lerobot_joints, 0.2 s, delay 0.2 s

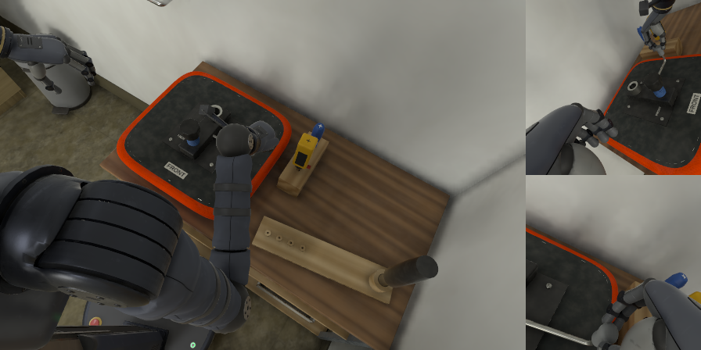R joints -7 18 -2 119 -1 -78 43, 451 -296 160, 6 11 -99, 85 -52 -1, 17, tips 15 29 124, 24 62 125, 7 62 125, -10 43 56, -22 42 51. L joints 21 39 -23 125 60 -77 -11, 441 132 300, 6 -9 -99, -54 84 -10, 61, tips 15 -9 125, 21 -85 126, 4 -85 125, -12 -86 122, -27 -88 109. Torso joints 838. Base. Camera 22 -361 902, 43 3 -90, 19 -98 6
{"right_j1.pos": -7.4, "right_j2.pos": 17.6, "right_j3.pos": -1.7, "right_j4.pos": 119.5, "right_j5.pos": -1.1, "right_j6.pos": -78.2, "right_j7.pos": 42.8, "right_grip.pos": 18, "right_thumb_x.pos": 15.0, "right_thumb_y.pos": 29.3, "right_thumb_z.pos": 124.2, "right_index_x.pos": 24.1, "right_index_y.pos": 61.8, "right_index_z.pos": 125.0, "right_middle_x.pos": 7.2, "right_middle_y.pos": 61.7, "right_middle_z.pos": 125.3, "right_ring_x.pos": -9.9, "right_ring_y.pos": 43.0, "right_ring_z.pos": 55.6, "right_little_x.pos": -21.7, "right_little_y.pos": 41.7, "right_little_z.pos": 51.1, "left_j1.pos": 20.7, "left_j2.pos": 39.2, "left_j3.pos": -23.3, "left_j4.pos": 125.3, "left_j5.pos": 60.1, "left_j6.pos": -77.3, "left_j7.pos": -11.1, "left_grip.pos": 64, "left_thumb_x.pos": 14.6, "left_thumb_y.pos": -8.9, "left_thumb_z.pos": 124.7, "left_index_x.pos": 21.0, "left_index_y.pos": -85.0, "left_index_z.pos": 125.7, "left_middle_x.pos": 4.1, "left_middle_y.pos": -85.2, "left_middle_z.pos": 125.3, "left_ring_x.pos": -12.4, "left_ring_y.pos": -86.0, "left_ring_z.pos": 121.6, "left_little_x.pos": -27.2, "left_little_y.pos": -87.7, "left_little_z.pos": 109.4, "t1.pos": 838.1, "forward.pos": 0.0, "left.pos": 0.0, "turn_left.pos": 0.0}

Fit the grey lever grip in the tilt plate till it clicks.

{"right_j1.pos": -7.5, "right_j2.pos": 17.5, "right_j3.pos": -1.8, "right_j4.pos": 119.1, "right_j5.pos": -1.2, "right_j6.pos": -77.7, "right_j7.pos": 42.9, "right_grip.pos": 3, "right_thumb_x.pos": 17.3, "right_thumb_y.pos": 55.5, "right_thumb_z.pos": 115.1, "right_index_x.pos": 21.4, "right_index_y.pos": 47.3, "right_index_z.pos": 119.3, "right_middle_x.pos": 6.3, "right_middle_y.pos": 50.6, "right_middle_z.pos": 120.3, "right_ring_x.pos": -10.0, "right_ring_y.pos": 43.2, "right_ring_z.pos": 55.2, "right_little_x.pos": -21.0, "right_little_y.pos": 40.9, "right_little_z.pos": 51.8, "left_j1.pos": 20.7, "left_j2.pos": 39.2, "left_j3.pos": -23.3, "left_j4.pos": 125.3, "left_j5.pos": 60.1, "left_j6.pos": -77.3, "left_j7.pos": -11.1, "left_grip.pos": 64, "left_thumb_x.pos": 14.7, "left_thumb_y.pos": -8.6, "left_thumb_z.pos": 124.7, "left_index_x.pos": 20.9, "left_index_y.pos": -85.7, "left_index_z.pos": 125.7, "left_middle_x.pos": 4.1, "left_middle_y.pos": -85.1, "left_middle_z.pos": 125.3, "left_ring_x.pos": -12.4, "left_ring_y.pos": -85.8, "left_ring_z.pos": 121.6, "left_little_x.pos": -27.2, "left_little_y.pos": -87.6, "left_little_z.pos": 109.4, "t1.pos": 838.1, "forward.pos": 0.0, "left.pos": 0.0, "turn_left.pos": 0.0}
